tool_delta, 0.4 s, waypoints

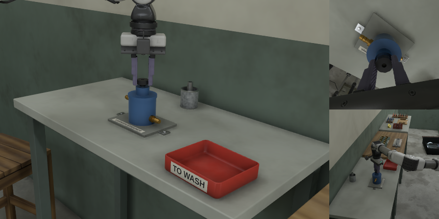R -48 259 943, 0 100 -1, 100 0 6, 29. Camera 1241, 1 34 94, 100 -4 0

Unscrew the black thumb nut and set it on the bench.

R500500496501500401471
